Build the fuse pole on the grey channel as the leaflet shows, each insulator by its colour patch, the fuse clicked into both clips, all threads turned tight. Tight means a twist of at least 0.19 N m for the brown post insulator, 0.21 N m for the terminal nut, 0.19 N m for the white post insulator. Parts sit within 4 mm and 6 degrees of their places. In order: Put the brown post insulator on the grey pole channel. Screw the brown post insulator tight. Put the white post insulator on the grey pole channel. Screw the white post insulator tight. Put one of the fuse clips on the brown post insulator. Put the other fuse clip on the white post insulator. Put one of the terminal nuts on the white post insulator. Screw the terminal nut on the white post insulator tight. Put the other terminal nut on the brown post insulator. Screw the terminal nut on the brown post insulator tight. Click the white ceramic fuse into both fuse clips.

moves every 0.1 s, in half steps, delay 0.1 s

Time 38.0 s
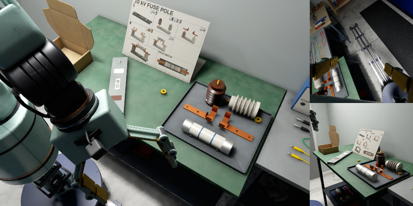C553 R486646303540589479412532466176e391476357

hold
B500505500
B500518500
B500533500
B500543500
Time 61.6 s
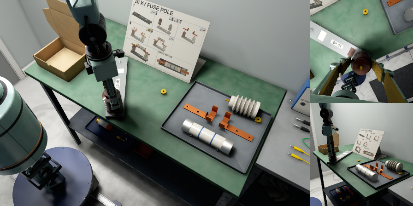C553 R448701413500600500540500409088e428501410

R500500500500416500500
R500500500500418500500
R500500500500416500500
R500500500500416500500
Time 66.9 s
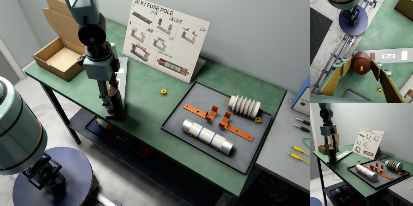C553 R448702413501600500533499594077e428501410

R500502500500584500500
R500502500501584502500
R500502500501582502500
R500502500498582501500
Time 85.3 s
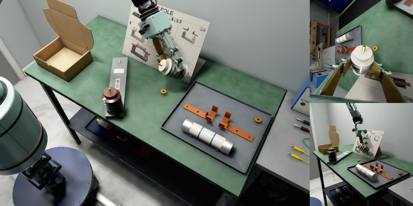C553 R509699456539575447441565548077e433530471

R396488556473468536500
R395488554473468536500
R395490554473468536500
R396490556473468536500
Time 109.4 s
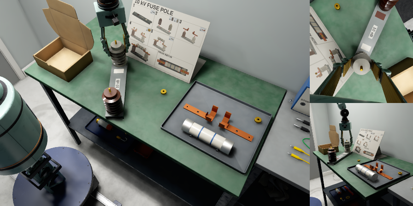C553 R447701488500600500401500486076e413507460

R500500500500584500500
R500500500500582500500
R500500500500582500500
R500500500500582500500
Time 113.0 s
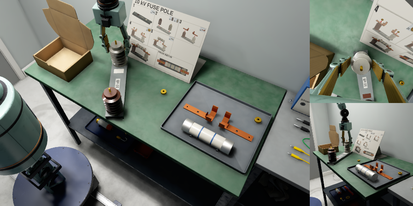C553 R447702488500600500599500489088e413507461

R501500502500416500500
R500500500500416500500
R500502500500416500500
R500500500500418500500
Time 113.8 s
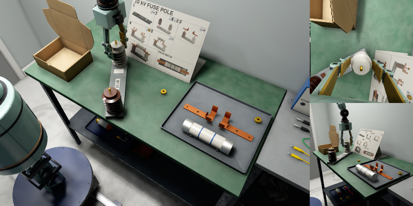C553 R447702488500600500545500590088e413507461

R500500500500416500500
R500502500500416500500
R500500500500416500500
R501500502500416500500
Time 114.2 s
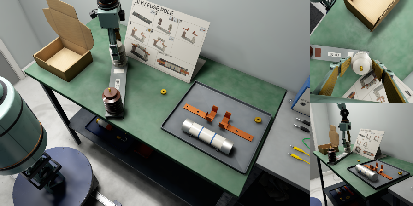C553 R447702488500600500485500599088e413507461

R500500500500418500500
R500500500500418500500
R500500500500418500500
R500500500500418500500
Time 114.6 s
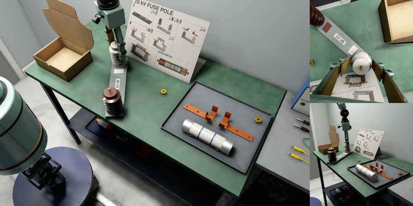C553 R447702488500600500431500572088e413507461

R500500500500416500500
R500500500500416500500
R500500500500416500500
R500500500500416500500
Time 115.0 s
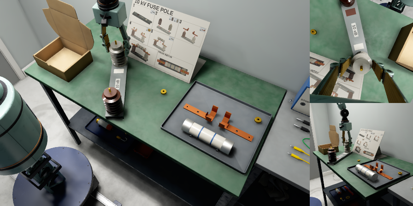C553 R447702488500600500402500520088e413507461

R500502500500418500500
R500500500500418500500
R500500500500416500500
R500500500500416500500
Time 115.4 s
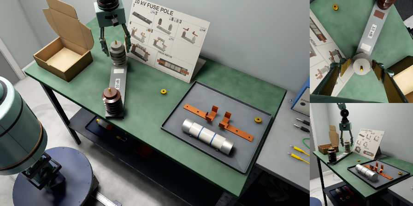C553 R447702488500600500408500460088e413507461

R500500500500416500500
R500500500500418500500
R500500500500444500500
hold
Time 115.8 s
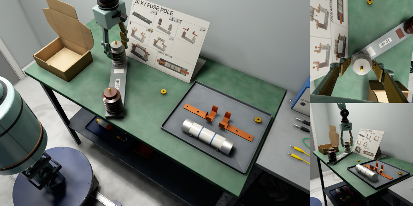C553 R447702488500600500442500418088e413508461

hold
R500500500500500500485
hold
hold
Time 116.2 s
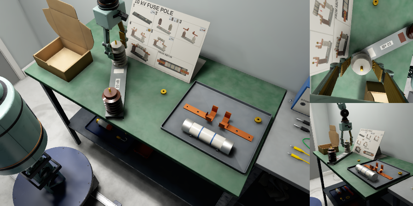C553 R447702488500600500444500417088e414508461

hold
hold
hold
R501500502500504500494
R501500502500528500500
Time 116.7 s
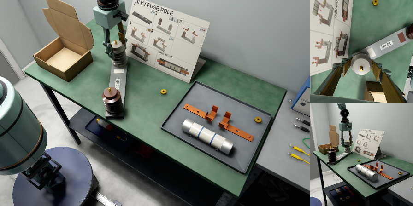C553 R447702488500600500443500418077e414508461

R501500502499560498500
R501500502499580498500
R501500502500584500500
R500500500503582501500
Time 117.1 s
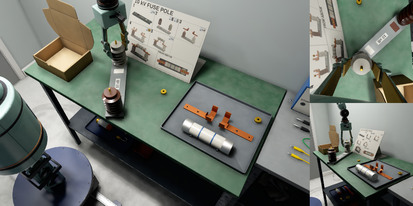C553 R447702488500600498414500449077e413508461

R500500500502584499500
R500500500499584498500
R500500500499582498500
R500500500502582499500
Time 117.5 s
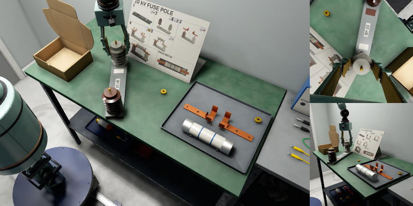C553 R447702488500600499400500507077e413508461

R500500500502584499500
R500500500500584500500
R500500500500584500500
R500500500500584500500
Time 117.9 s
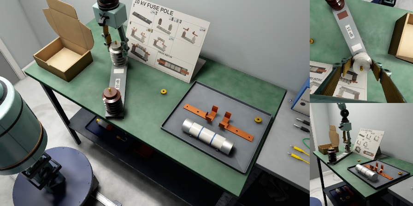C553 R447702488500600500422500563077e414508461

R500500500500582500500
R500502500500582500500
R498502501500584500500
R498502501500584500500
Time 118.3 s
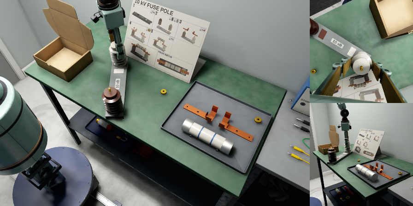C553 R447702488500600500472500596077e414507461

R500502500500582500500
R500502500500582500500
R501502502500584500500
R499502503500584500500
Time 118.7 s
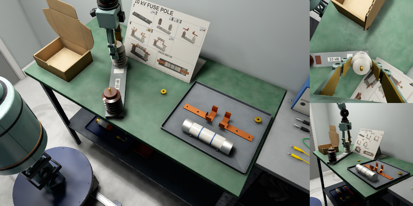C553 R447702488500600500532500595077e413507461

R501502502500582500500
R501502502500582500500
R501502502500584500500
R501502502500582500500
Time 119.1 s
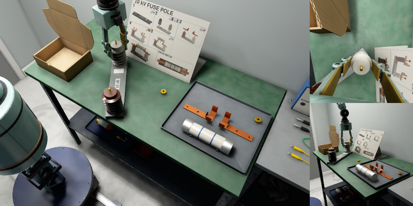C553 R447702488500600499581500559077e413508461

R501502502502582499500
R501502502502582499500
R501502502502584499500
R501502502500584500500
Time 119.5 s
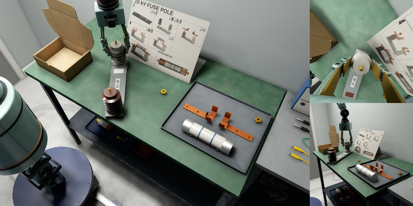C553 R447702488500600499600500503077e413508461

R501502502500578500500
R500502500500550500500
R499500498500520500500
hold
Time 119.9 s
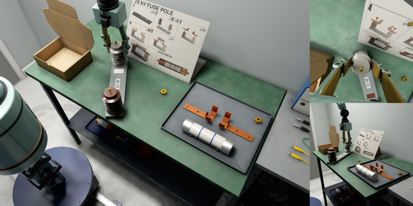C553 R447702489501600500592499462077e413508461

hold
R497500499500504500519
hold
hold
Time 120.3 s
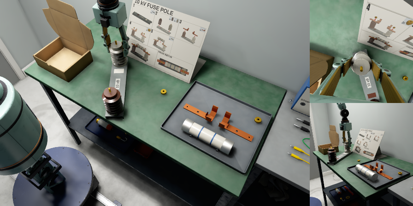C553 R447702488501600500592499461077e413508461

hold
hold
hold
hold
hold
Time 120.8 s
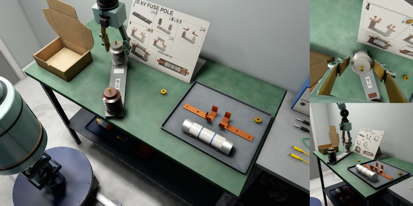C553 R446702488500600500592500460096e413508461

R500470500
R502438499
R508406494500496500500
R518402487497492499500
R542418468496484493500
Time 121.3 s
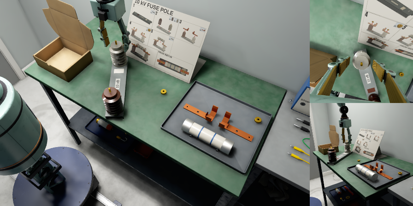C553 R448688488501600500592499462096e404497452

R564444446495476485500
R583472434496470482500
R588492429495468480497
R590506429495468480500
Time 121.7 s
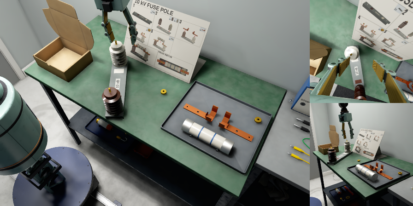C553 R461678477510599499597490479096e403493441

R590514429495470480500
R590518429495470480500
R590520429494470483500
R590520429493470486500
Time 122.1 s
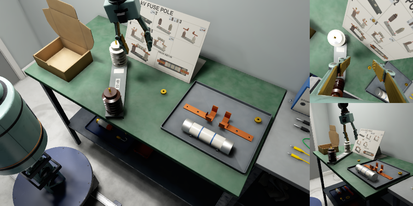C553 R479681462522598501598478501093e412495434

R590520429491470487500
R590520429487470488500
R590520430484468490497
R592518429480468492497
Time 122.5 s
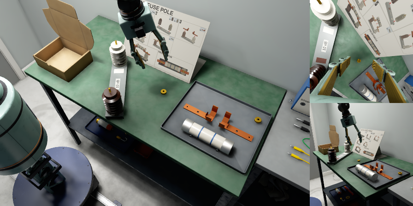C553 R496686447528596501593473524093e424501427

R590516430478470491497
R587516432476470492500
R584516436474470493500
R581514439472472494500
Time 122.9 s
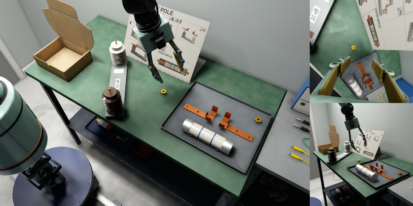C553 R514691433532595494584475548090e434508422

R578516441470474493500
R576516442468474494500
R574520443468474494500
R573522446470474493500
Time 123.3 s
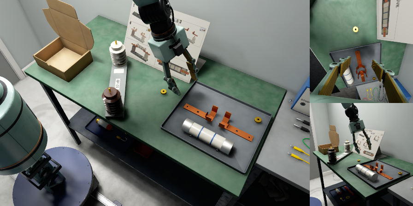C553 R529694420536592482572485568090e443515421

R571526445470476493500
R567528446474478493500
R560532454479482495500
R544534467485488496500
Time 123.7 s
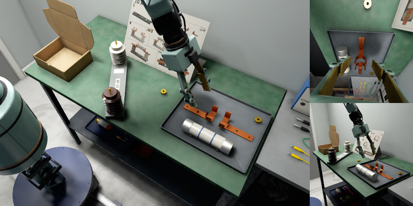C553 R543700409542587473559497581090e452525419

R530530479491492496500
R513520491
hold
hold
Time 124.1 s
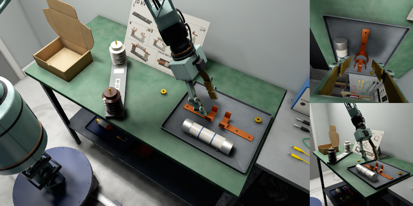C553 R548705405544585471555500583090e456529419

R500502500
hold
hold
R513526491
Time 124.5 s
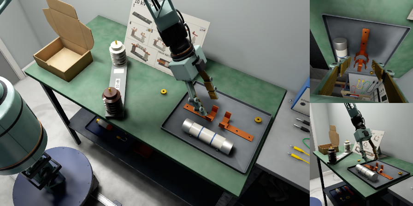C553 R548705405545585470555500583090e456529419

R528548484
R533558481
R526542485
R513522491
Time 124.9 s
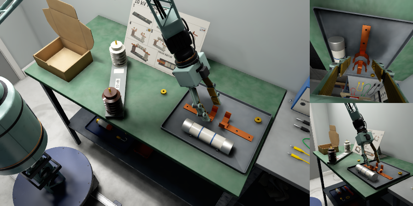C553 R553714402544585470556501583090e463538417

hold
hold
hold
hold
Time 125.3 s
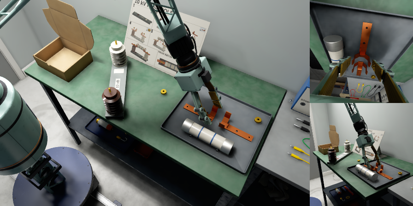C553 R554716402545585470555500583090e464539417

hold
R500500500500498500465
hold
R500500500500500500500
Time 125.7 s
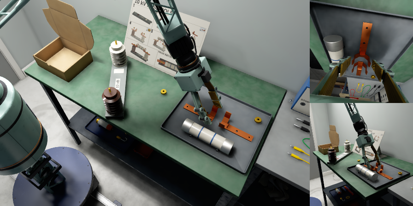C553 R554716402545585471554500584079e464539417

hold
hold
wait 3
R495470503499496503500
R484440504500490504500
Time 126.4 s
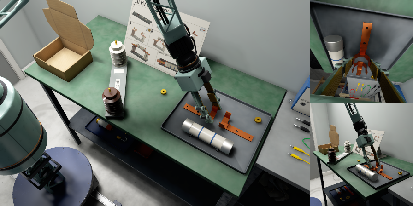C553 R554716402545585471555500584068e463538417

R452422511499474512500
R423428516500456518500
R405438520499444521500
R395446523499440521500
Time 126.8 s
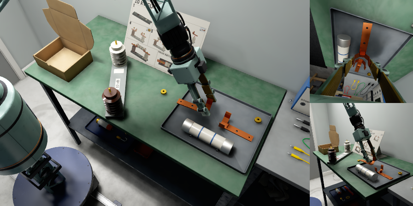C553 R543701405544587480534505594068e450520412

R394458524501438520500
R390462521501438520500
R394468520504442516500
R398476520504444513500
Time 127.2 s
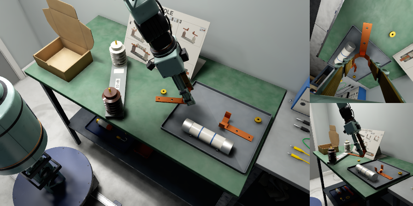C553 R523690410539592497490508599068e435506405

R403486517504450512500
R411486515504456509500
R423486516505458506500
R409492514506456508500
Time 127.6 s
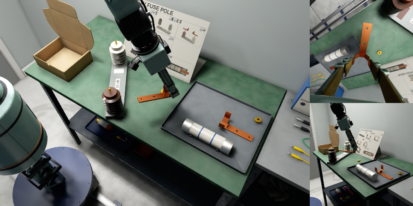C553 R506684414532594511457504590068e427499400

R411468520508448503500
R389472524509440504500
R385466526511438504500
R392468525512438501500
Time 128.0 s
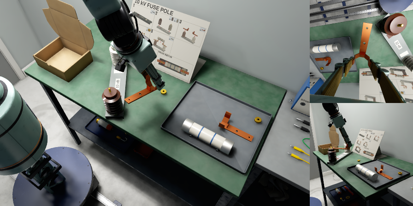C553 R486678418525593526426501567068e415491394

R395472523513440503500
R398472524513442503500
R403476521513446500500
R408480521515450499500
